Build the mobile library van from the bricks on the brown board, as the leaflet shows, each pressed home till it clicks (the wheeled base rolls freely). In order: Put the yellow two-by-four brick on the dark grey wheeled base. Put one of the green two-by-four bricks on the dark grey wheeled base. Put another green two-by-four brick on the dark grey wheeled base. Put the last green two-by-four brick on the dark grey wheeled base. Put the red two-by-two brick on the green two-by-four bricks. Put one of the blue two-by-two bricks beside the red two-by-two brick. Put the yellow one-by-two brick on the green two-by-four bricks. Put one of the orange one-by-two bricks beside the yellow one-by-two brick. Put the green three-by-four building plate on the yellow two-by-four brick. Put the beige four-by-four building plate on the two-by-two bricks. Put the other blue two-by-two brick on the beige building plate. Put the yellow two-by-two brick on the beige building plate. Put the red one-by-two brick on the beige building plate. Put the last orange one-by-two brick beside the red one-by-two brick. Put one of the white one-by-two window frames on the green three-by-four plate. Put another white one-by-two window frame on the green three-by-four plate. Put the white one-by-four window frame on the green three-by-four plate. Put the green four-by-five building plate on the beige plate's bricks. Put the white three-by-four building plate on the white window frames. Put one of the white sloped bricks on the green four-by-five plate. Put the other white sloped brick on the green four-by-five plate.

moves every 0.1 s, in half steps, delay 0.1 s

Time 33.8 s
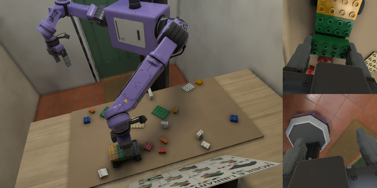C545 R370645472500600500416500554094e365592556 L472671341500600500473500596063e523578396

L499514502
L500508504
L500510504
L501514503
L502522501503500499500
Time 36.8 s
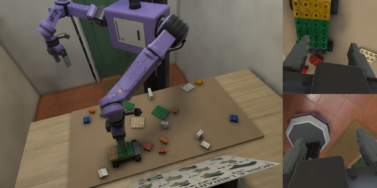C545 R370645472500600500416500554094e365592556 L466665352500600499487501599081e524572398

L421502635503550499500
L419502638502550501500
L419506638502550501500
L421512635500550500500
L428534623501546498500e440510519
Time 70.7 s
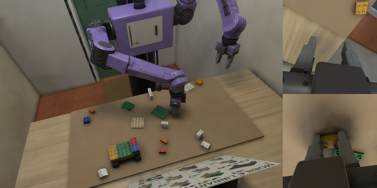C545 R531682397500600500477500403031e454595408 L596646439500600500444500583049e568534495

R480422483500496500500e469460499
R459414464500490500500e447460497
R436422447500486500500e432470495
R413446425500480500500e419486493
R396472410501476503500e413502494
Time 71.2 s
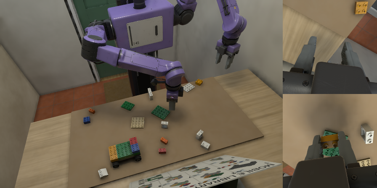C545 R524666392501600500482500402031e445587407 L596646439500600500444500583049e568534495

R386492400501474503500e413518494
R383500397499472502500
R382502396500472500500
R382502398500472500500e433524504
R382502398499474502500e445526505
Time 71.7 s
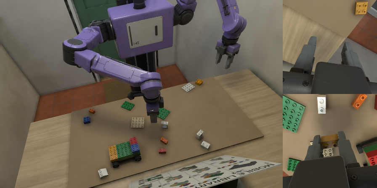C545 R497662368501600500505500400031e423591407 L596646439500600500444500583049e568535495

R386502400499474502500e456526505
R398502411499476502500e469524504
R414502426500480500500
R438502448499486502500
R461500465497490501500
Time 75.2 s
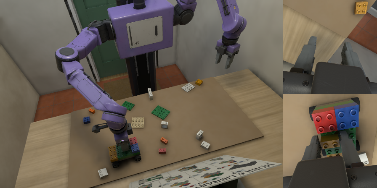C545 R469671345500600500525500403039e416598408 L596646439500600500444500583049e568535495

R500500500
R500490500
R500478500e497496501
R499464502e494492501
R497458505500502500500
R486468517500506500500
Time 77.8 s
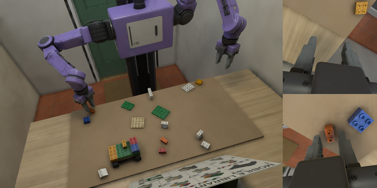C545 R416677405500600500452500412032e363614470 L596646439500600500444500583049e568534495

R501518498
R503532499500500500495
R503538499
R503532499
R500520500
hold
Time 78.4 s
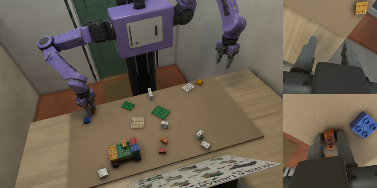C545 R416682405500600500452500412027e364613469 L596646439500600500444500583049e568534495

hold
hold
hold
hold
R500502500500500500474
hold
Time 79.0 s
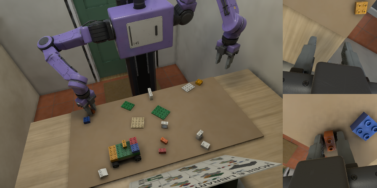C545 R416683405500600500452500412027e364613469 L596646439500600500444500583049e568534495

hold
hold
R500496500
R500484500
R505462496500502500500
R511438490500504500500
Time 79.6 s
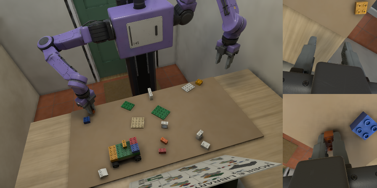C545 R416682405500600500452500412015e364613469 L596646439500600500444500583049e568534495

R522420474500510500500
R536416454502516501500
R555432433502522501500
R573456412500530500500
R585478398500534500500
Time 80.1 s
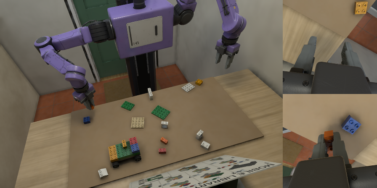C545 R422666398499600500444500417015e365608459 L596646439500600500444500583049e568534495

R590492389498538499500
R594498387498540499500e587446375
R595502385497540498500e596462388
R596502384497540498500e606472397
R595504382497538498500e613480409
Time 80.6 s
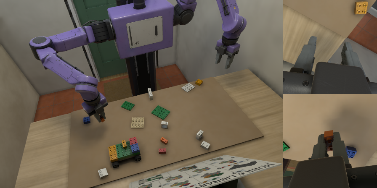C545 R442662373499600501422500437015e382595429 L596646439500600500444500583049e568535495

R593502384498538499500e620490420
R591502387498538499500
R584502395497536498500
R573504409496532500500
R554504430496524500500
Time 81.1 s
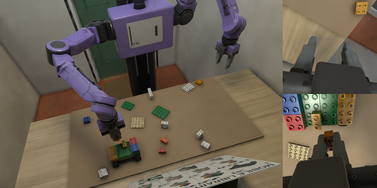C545 R463662348500600502407501462015e410592410 L596646439500600500444500583049e568535495

R536502452497516501500
R518502471497510501500
R505504484
hold
R498504499
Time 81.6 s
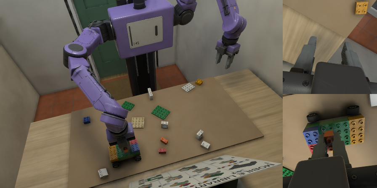C545 R472662337500600500403500475015e426594406 L596646439500600500444500583049e568535495

hold
hold
R496524502
R494544501
R494544501e497522498
R497528501e497518498
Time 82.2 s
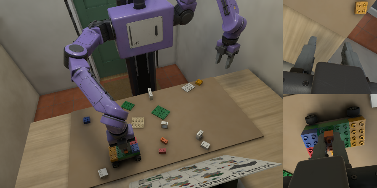C545 R471666337500600500403500475015e426596406 L596646439500600500444500583049e568535495

R499514502
R500508504
R500508504
R498514503
R497518501
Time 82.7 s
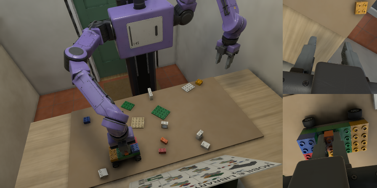C545 R471669337500600499403500475015e425598406 L596646439500600500444500583049e568535495

R496522500
R498520499
R498520499502500501500
hold
hold
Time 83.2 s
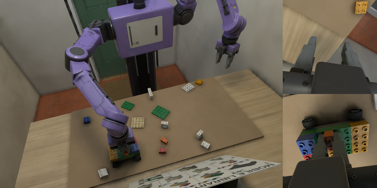C545 R471670337500600500403500475015e426598406 L596646440500600500444500583049e568535495

hold
R498512499
R500504500
R500502500
R500502500500500500514
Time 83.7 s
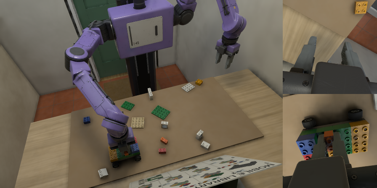C545 R471670337500600500403500475015e426598406 L596646439500600500444500583049e568535495

R500502500500500500508
R500500500
R500488500
R500476500
R500462504
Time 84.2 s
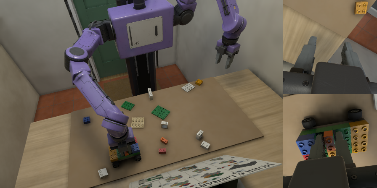C545 R471669337500600500403500475023e425597406 L596646439500600500444500583049e568535495

R501460510500502500500
R499472531500508500500
R496488554500516500540e446478513
R493498588500528500540
R491500618501536498540
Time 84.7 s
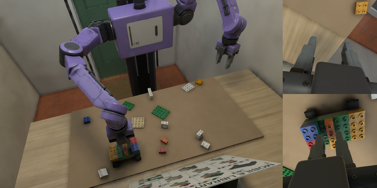C545 R471663342500600500402500479024e420592407 L596646439500600500444500583049e568535495

R490500641501544498525e410462540
R490502656503548499500e414468545
R490504660503548499500e423474546
R492506661503548499500e433478545
R490518660503548499500e445486541
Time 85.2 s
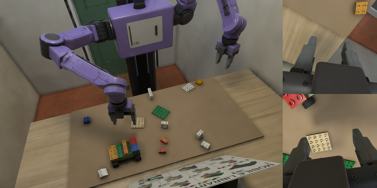C545 R469662372500600499401500512080e401585416 L596646439500600500444500583049e568534495

R490536656502548501500e456498531
R490564641502544501500
R493580619503538499500
R496576588503526499500
R497556557503516499500
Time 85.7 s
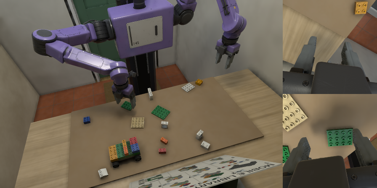C545 R467672405500600499411501546080e392584422 L596646439500600500444500583049e568534495

R498532529
hold
R501504503500502500500
hold
hold
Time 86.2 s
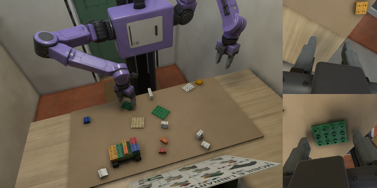C545 R467679413500600500415500552080e392586421 L596646439500600500444500583049e568534495

hold
R498514499
R497526498500498500495e500516496
R497530498
R498526499
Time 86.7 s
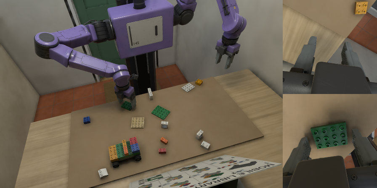C545 R466682412500600500415500552075e393587421 L596646439500600500444500583049e568535495

R500516500
hold
hold
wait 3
R500502500500500500460
R500502500500500500460
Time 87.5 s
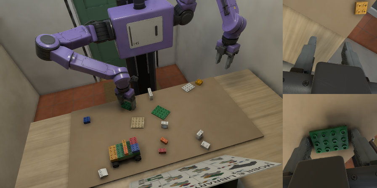C545 R466684412500600500414500552075e393588420 L596646439500600500444500583049e568535495

R500502500500500500460
R500502500500500500490
R500494500500500500490
R500484500500500500490
R500462496500502500500
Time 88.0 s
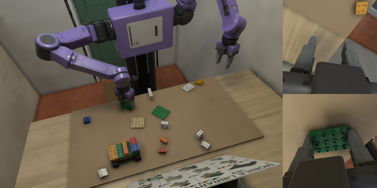C545 R466684412500600500414500552063e393588420 L596646439500600500444500583049e568535495

R499438487500504500500e483478520
R496420466500510500500e479474525
R495416442502516501500e484474521
R492432412502526501500e499478509
R488456385502534501500e516484494
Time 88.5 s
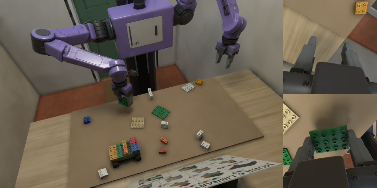C545 R465668405500600500418500558063e390584424 L596646439500600500444500583049e568535495

R487478365500540500500e528490482
R486494355500542500500e536496473
R485500353497544501500e548500466
R484502352497544501500e555504462
R484502352497544501500e561510461
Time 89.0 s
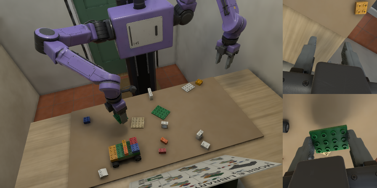C545 R462664374500600501441499581063e396581420 L596646439500600500444500583049e568535495

R485502353497542501500e569518459
R487504365497540501500
R487504383497534501500
R492502409496526500500
R494502439496518500500
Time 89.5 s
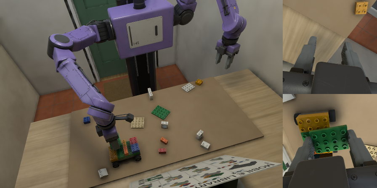C545 R459664344500600502468499595063e412585411 L596646439500600500444500583049e568534495

R497502465497512501500
hold
hold
hold
R500502500
hold
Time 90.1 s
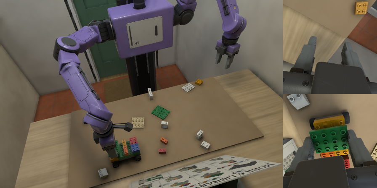C545 R458664338500600500475500597063e418588409 L596646439500600500444500583049e568534495

hold
R499524502
R499544502
R499546502e502524494
R500530500
R499514502
R498508503
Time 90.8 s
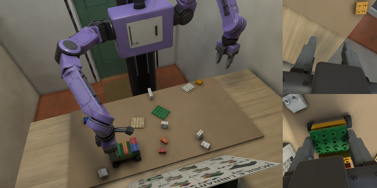C545 R458670338500600500475500597063e419591408 L596646439500600500444500583049e568535495

R498510503
R499514502
R497524501
R496534500503498502500
R493542500
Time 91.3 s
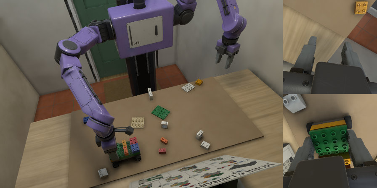C545 R458671338500600499475501597063e418591408 L596646439500600500444500583049e568534495

R493548500
R493550500
R493548500506500502500
hold
R500510493500500500500
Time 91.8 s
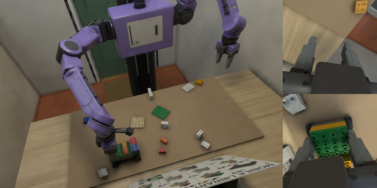C545 R458672338500600499474501597063e419592407 L596646440500600499444500583049e568535494

R500510493 L500504493
hold
hold
hold
R499508497
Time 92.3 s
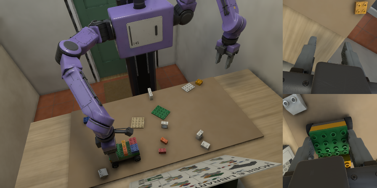C545 R458672338500600499474501597063e419592408 L596646439500600500444500583049e568535495

R499506497
R498504499
R500502500
hold
R500502500
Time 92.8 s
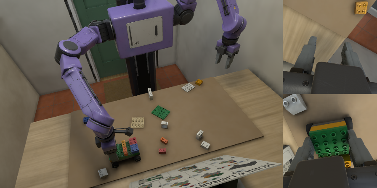C545 R458672338500600499474501597063e419591408 L596646439500600500444500583049e568535495

hold
hold
hold
hold
R502502501503500499500
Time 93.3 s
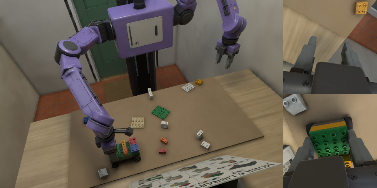C545 R458672338500600499474501597063e418591408 L596646439500600500444500583049e568535495

R502502504
hold
R502504504500500500514
R501504503502500501507
hold
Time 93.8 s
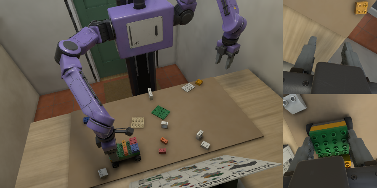C545 R458672338500600500474500597077e419591408 L596646439500600500444500583049e568535494

R500502500
R500500500
R500488500
R501474503
R505454510499494497500
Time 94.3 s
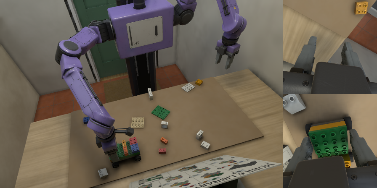C545 R458672338499600500474499597070e419591408 L596646439500600500444500583049e568535494

R512444522501482498510
R522452543500464500500e469472516
R535472568500444500500
R548490595500422500500
R560502614500406500500e463486517
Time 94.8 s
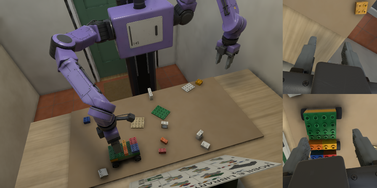C545 R462662345500600500456500590080e414585411 L596646439500600500444500583049e568534494

R567524626502398501500e469502511
R565546628502398501500e482516503
R559574616503406499500e497528493
R550586596503420499500e508534488
R536576570501444498500e510534488
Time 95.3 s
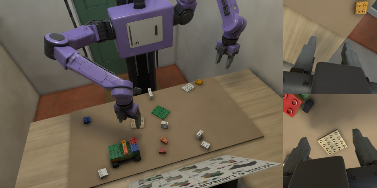C545 R476668372499600500406500535080e408585413 L596646439500600500444500583049e568534494

R525556547501464498500
R513530525501482498500
R505514510
R501504503500498500500
hold
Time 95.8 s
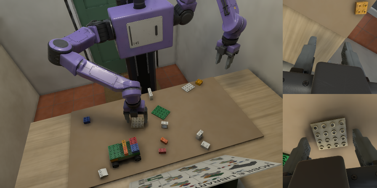C545 R481679382500600500400500507080e410590411 L596646439500600500444500583049e568534494

hold
R499514497
R498526496500500500495
R498532496
R498526499
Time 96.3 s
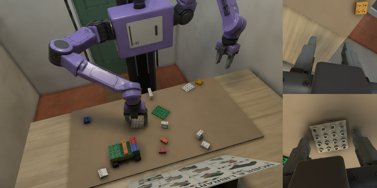C545 R481682382500600500400500506075e410591410 L596646439500600500444500583049e568534494

R500516500
hold
hold
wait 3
R500502500500500500460
R500502500500500500460
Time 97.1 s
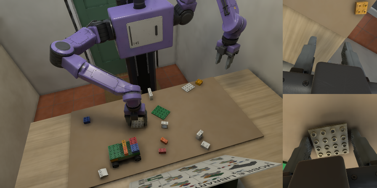C545 R481684382500600500400500507075e411592410 L596646439500600500444500583049e568534494

R500502500500500500460
R500502500500500500490
R500494500500500500490
R500482500500500500490
R499460497500496500500e488484507
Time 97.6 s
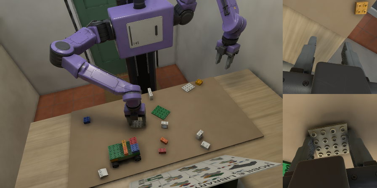C545 R481684382500600500400500507063e411592410 L596646439500600500444500583049e568534494

R499434494500490500500e484476511
R496416483500474500500e485474512
R496410469500456500500e489476510
R495424452500436500500e498490503
R494450439500416500500e505506496 L500502500
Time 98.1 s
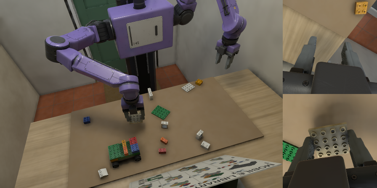C545 R480667378501600500401501487063e408587412 L596646439500600500444500583049e568535494

R492476431499404502500e514522490
R491492425499396502500e518528487
R491498425499394502500e520532487
R491502425500394500500e526532486
R491502425498394499500e529534485
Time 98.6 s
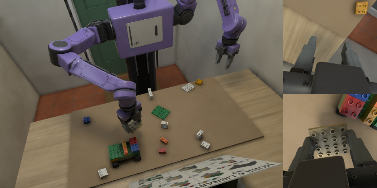C545 R478662362500600501438500421063e411591410 L596646439500600500444500583049e568534494

R491504425498396499500e533534486
R492502431498402499500e534530488
R494504439497414501500e536528488
R495502452497434501500
R497502467497454501500
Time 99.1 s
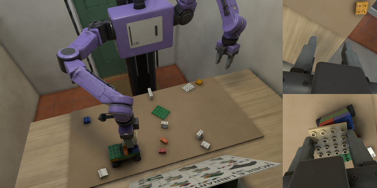C545 R476662346500600501509501400063e418599407 L596646439500600500444500583049e568535495

R497502482498474499500
R498502492498488499500
hold
hold
hold
R503506499
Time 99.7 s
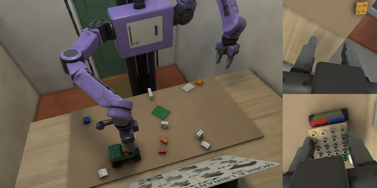C545 R476662343500600500525500403063e421600406 L596646439500600500444500583049e568534494

R504510500
R504514500
R503518499
R500516500
R500514500
